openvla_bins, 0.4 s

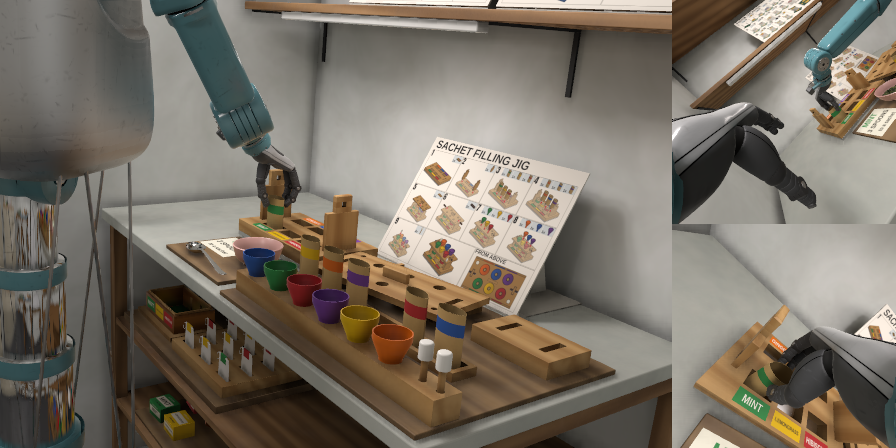R -139 -53 1684, -7 96 26, 85 -8 52, 30, tips 15 25 124, 21 70 125, 4 70 125. L -490 -219 1692, 43 82 36, -86 50 -10, 96, tips 15 12 123, 21 -106 124, 4 -106 125. Base. Camera 495, 7 -96 -26

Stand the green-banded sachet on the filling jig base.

128 128 128 128 128 128 68 128 130 128 128 126 128 128 125 129 128 128 128 128 128 128 255 128 128 128 128 128 128 128 128 128 128 128 128
